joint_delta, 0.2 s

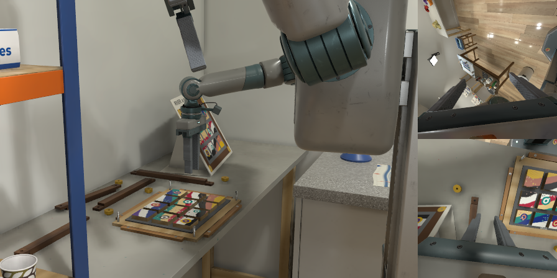R joints 42 70 -56 99 73 -81 34, 511 -517 68, -1 1 -100, 15 99 0, 39. L joints 157 16 -134 132 150 -99 75, 273 260 519, -41 65 -64, -1 -70 -71, 128. Torso joints 875. Base. Camera 35 999 539, 26 -94 -23, -96 -27 1

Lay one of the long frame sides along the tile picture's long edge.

R504492505405508517413500 B500500500
